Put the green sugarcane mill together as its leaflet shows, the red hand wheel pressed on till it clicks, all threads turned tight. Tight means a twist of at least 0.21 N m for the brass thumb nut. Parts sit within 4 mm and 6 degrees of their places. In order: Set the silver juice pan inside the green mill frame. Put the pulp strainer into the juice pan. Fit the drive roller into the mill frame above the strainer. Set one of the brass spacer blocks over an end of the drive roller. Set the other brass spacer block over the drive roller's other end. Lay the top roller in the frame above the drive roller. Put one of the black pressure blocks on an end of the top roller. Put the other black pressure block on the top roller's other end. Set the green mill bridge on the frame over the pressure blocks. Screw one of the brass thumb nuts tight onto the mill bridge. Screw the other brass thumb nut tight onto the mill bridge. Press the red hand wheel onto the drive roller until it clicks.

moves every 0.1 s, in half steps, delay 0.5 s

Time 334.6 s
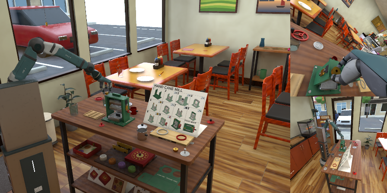C521 R428669704500600501588499548011t516529624i515567625m506545563e338572649

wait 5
Rt501514496i502485496
Rt501506499i501493499
Rt500499500i500501500
R500500500t500497500i500503500
Rt500495500i500504500
Rt500484500i500514500m500499504
Rt500477500i500520500m500498507
Rt500481500i500516500m500498508
Rm500500506
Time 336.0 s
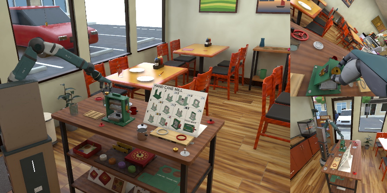C521 R428669704500600501588499548014t515528624i515569625m506545563e338572649

Rm500501505
Rt500499500
hold
Rm500500501
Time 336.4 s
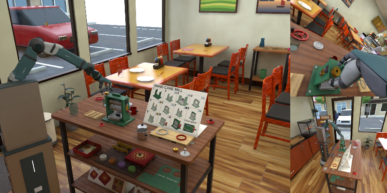C521 R428669704500600501588499548042t515508624i515587626m506543569e338572649

hold
R500500502502500498500
R502500502503500496500
R504500501503500496500
R506498501503500496500
